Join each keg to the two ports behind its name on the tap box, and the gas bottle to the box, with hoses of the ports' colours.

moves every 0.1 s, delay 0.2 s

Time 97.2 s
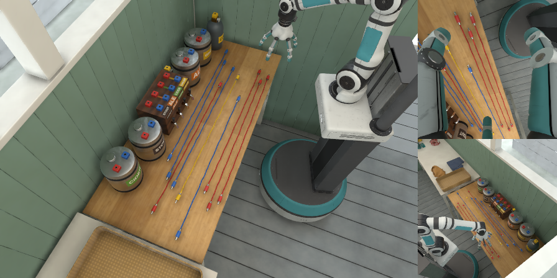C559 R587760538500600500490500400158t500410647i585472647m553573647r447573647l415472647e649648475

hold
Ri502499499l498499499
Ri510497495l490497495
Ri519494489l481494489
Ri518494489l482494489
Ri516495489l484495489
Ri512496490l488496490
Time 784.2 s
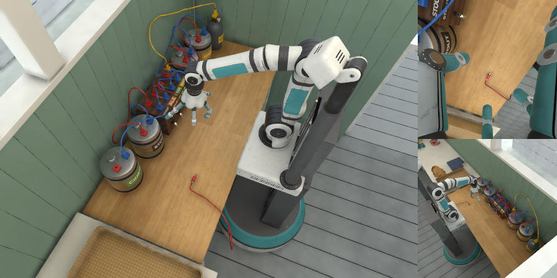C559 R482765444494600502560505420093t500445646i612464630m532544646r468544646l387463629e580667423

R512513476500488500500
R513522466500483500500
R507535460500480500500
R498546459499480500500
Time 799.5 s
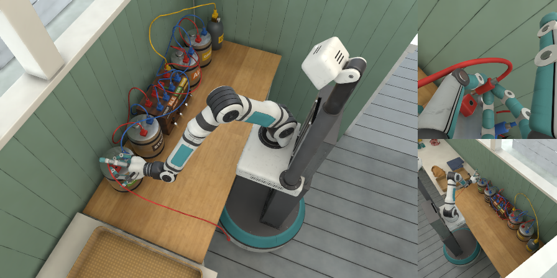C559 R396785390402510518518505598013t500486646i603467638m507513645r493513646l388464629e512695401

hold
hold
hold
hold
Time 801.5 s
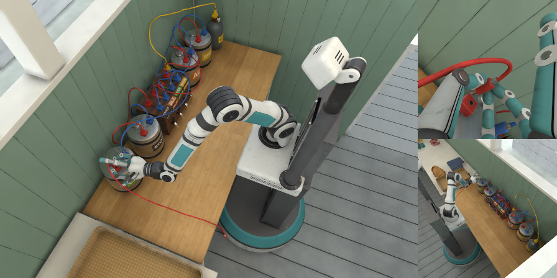C559 R396785390402510518518505598013t500486646i603467638m507513645r493513646l388464629e512695401

hold
hold
hold
hold
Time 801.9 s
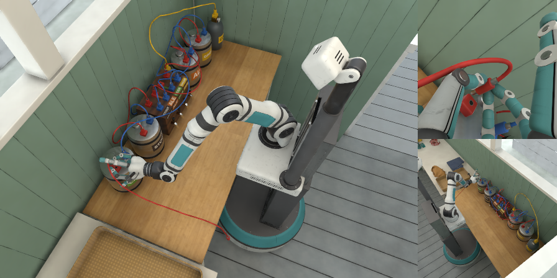C559 R396785390402510518518505598013t500486646i603467638m507513645r493513646l388464629e512695401

hold
hold
hold
hold
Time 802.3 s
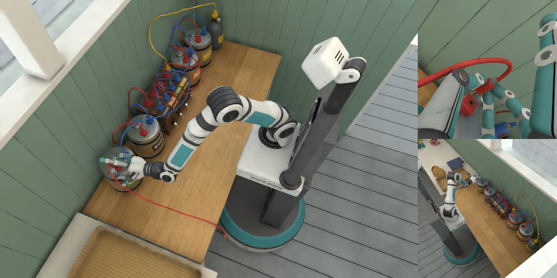C559 R396785390402510518518505598013t500486646i603467638m507513645r493513646l388464629e512695401

hold
hold
hold
hold
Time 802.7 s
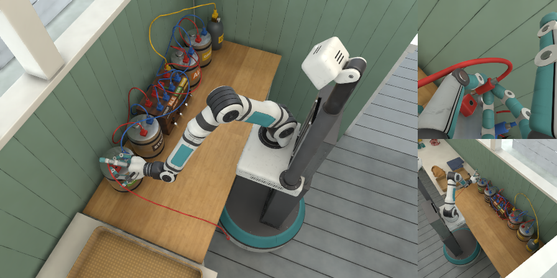C559 R396785390402510518518505598013t500486646i603467638m507513645r493513646l388464629e512695401

hold
hold
hold
hold
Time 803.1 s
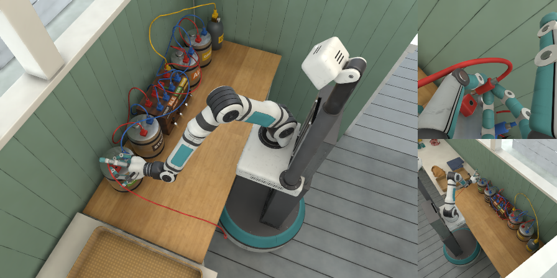C559 R396785390402510518518505598013t500486646i603467638m507513645r493513646l388464629e512695401

hold
hold
hold
hold
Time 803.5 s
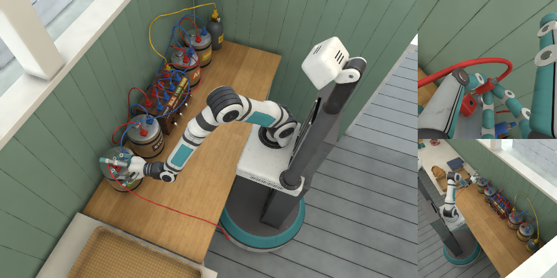C559 R396785390402510518518505598013t500486646i603467638m507513645r493513646l388464629e512695401

hold
hold
hold
hold
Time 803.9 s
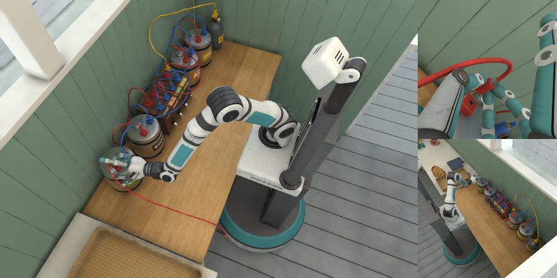C559 R396785390402510518518505598013t500486646i603467638m507513645r493513646l388464629e512695401

hold
hold
hold
hold
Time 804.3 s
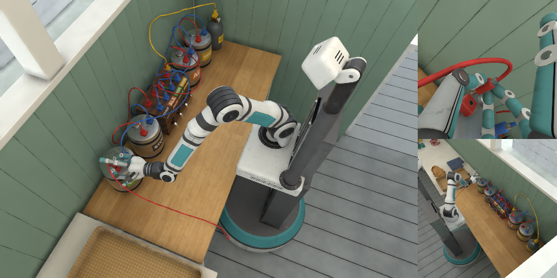C559 R396785390402510518518505598013t500486646i603467638m507513645r493513646l388464629e512695401

hold
hold
hold
hold
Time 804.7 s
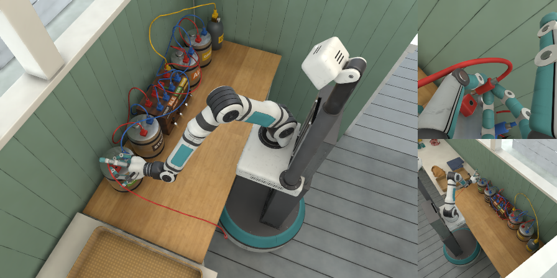C559 R396785390402510518518505598013t500486646i603467638m507513645r493513646l388464629e512695401

hold
hold
hold
hold
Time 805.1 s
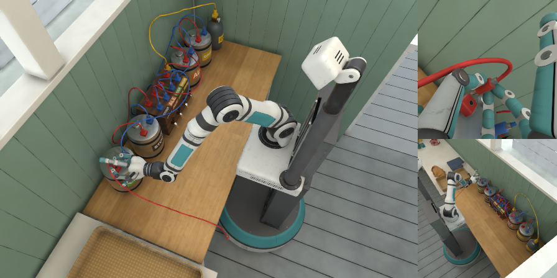C559 R396785390402510518518505598013t500486646i603467638m507513645r493513646l388464629e512695401

hold
hold
hold
hold
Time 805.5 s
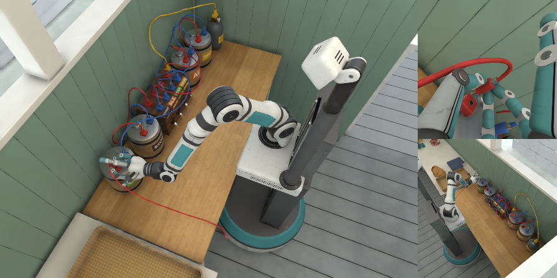C559 R396785390402510518518505598013t500486646i603467638m507513645r493513646l388464629e512695401

hold
hold
hold
hold
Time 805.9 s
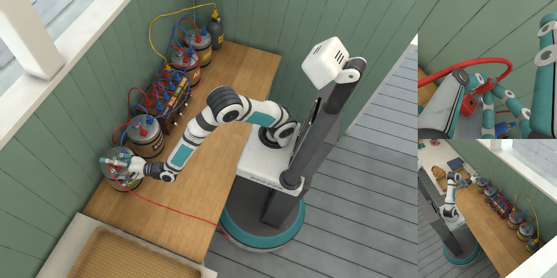C559 R396785390402510518518505598013t500486646i603467638m507513645r493513646l388464629e512695401

hold
hold
hold
hold
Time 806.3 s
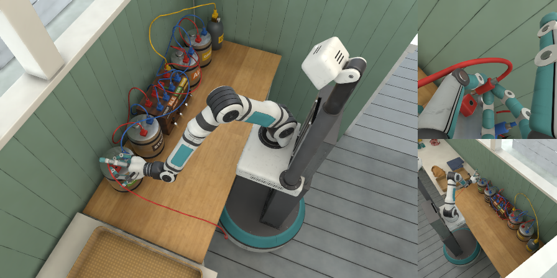C559 R396785390402510518518505598013t500486646i603467638m507513645r493513646l388464629e512695401

hold
hold
hold
hold
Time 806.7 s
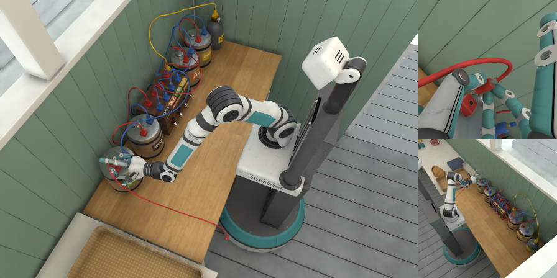C559 R396785390402510518518505598013t500486646i603467638m507513645r493513646l388464629e512695401

hold
hold
hold
hold
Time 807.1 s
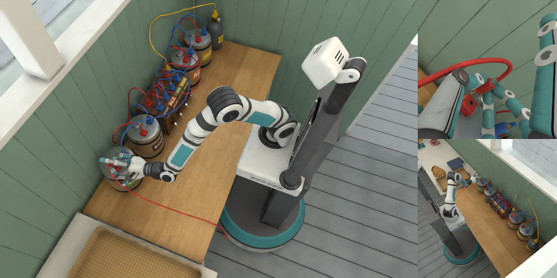C559 R396785390402510518518505598013t500486646i603467638m507513645r493513646l388464629e512695401

hold
hold
hold
hold
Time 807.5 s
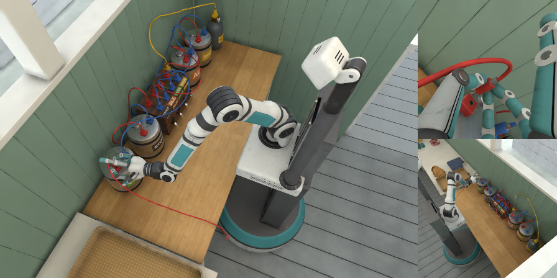C559 R396785390402510518518505598013t500486646i603467638m507513645r493513646l388464629e512695401

hold
hold
hold
hold
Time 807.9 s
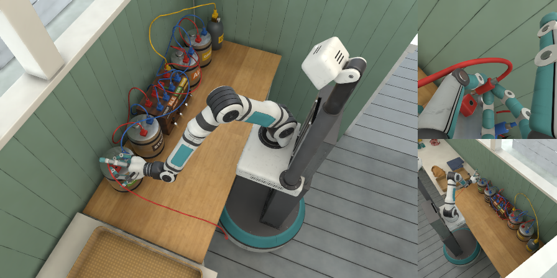C559 R396785390402510518518505598013t500486646i603467638m507513645r493513646l388464629e512695401

hold
hold
hold
hold
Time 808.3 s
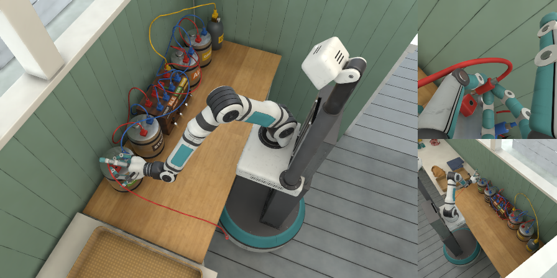C559 R396785390402510518518505598013t500486646i603467638m507513645r493513646l388464629e512695401

hold
R502501510499492499500
R503504518499485498500
R504505517499488499500
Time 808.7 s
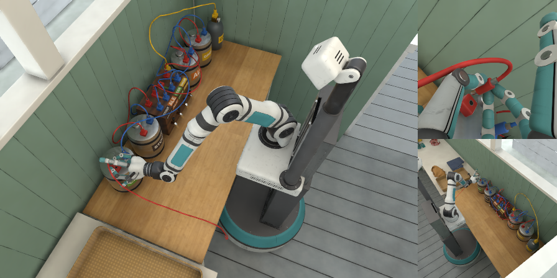C559 R396785390402510518518505598013t500486646i603467638m507513645r493513646l388464629e512695401

R503506506
R501506499
R500505500
R501504501
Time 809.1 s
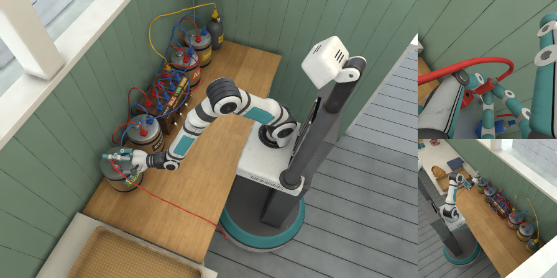C559 R397788395401512503504506600013t500486646i603467638m507513645r493513646l388464629e511694407

R502504501
R502503500
R501503501
R501502501
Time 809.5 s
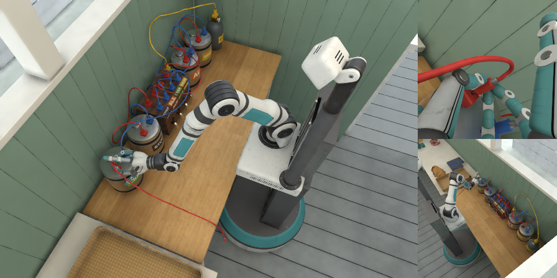C559 R397790394401512503504506600013t500486646i603467638m507513645r493513646l388464629e510695407

hold
R501501501500500499500
hold
hold
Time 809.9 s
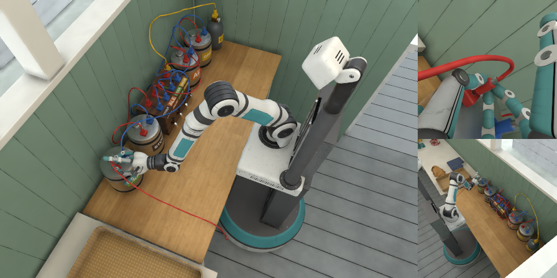C559 R397790394401512503504506600013t500486646i603467638m507513645r493513645l388464629e510695407

hold
hold
R502503501501500500500
R502504500502500501500
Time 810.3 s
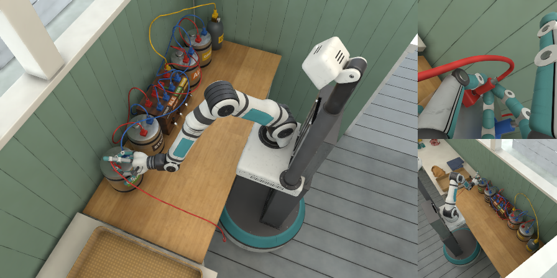C559 R397790394401512503504506600013t500486646i603467638m507513645r493513645l388464629e510695407

R502505500503500501500
R502506500503500501500
R502505501502500500500
R501503501
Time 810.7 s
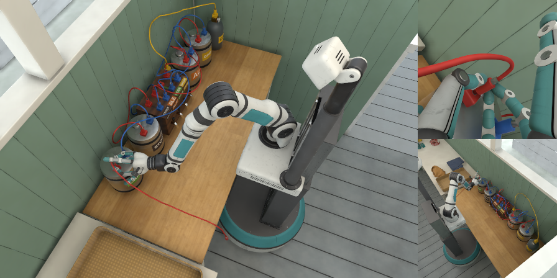C559 R397791394401510503503503600013t500486646i603467638m508512645r494513645l388464629e508697407

hold
hold
hold
Rt500531475m486477481r513475481
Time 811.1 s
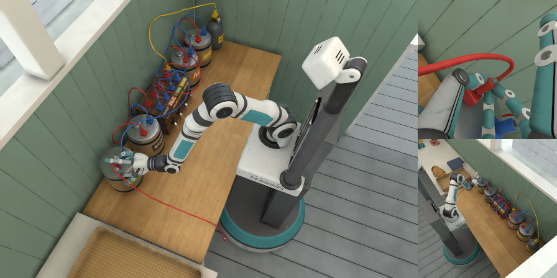C559 R397792394401510503503502600013t500486646i603467638m508512645r494513645l388463629e508697406

Rt500502495m506508500r495507500
Rt500487497r494508500l500501501
Rt500487497
Rt500486497m506508499r493507499
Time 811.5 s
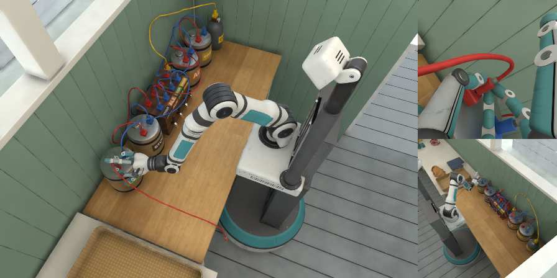C559 R397792394401510503503502600016t500485644i603467638m509515645r493515645l388463629e508697406

Rt500494502m504506500r493507499l501500500
Rt500501503m502503500r494508499
Rt500504504m500500501r494512502
Rr493518505
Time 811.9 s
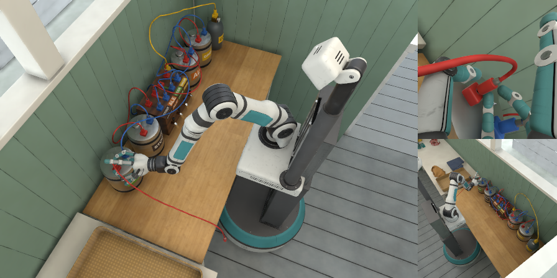C559 R397792393401511503504502600035t500471643i603467638m515523644r488517642l389464630e508697406

Rr494521506
Rr497520506
Rr500519505
Rr502516504
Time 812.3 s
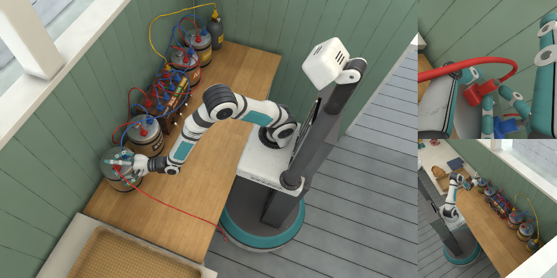C559 R397792393401511503504503600035t500475645i603467638m515523645r486521643l389464630e508697406

Rr503514503
Rr503511503
Rr504508501
Rr504504499
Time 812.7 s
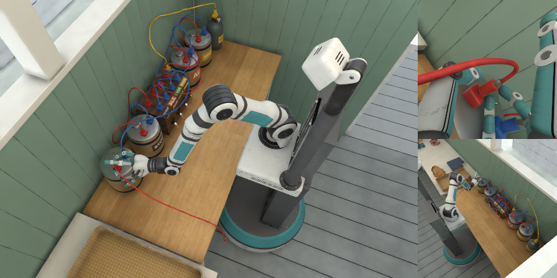C559 R398792393401511504504503600038t500475646i603467638m515522645r486526647l389464630e508697406

Rr503502497
Rr501502497
Rr499504497l499500499
R498496506r497507499l498500499
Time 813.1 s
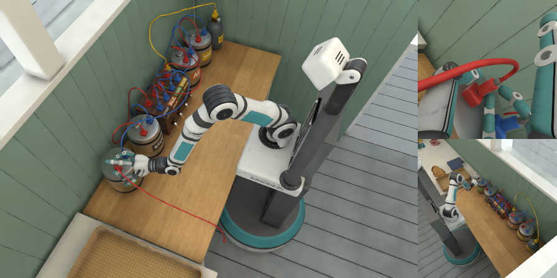C559 R398793393401511504505503600034t500475646i603467638m515522645r489521645l389464630e508697406

R498494507r496511502l497500498
R498494507501497496500r495516506
R498495507500495489500r500518506l500502501
R497494507500491482500r505519505l502501502
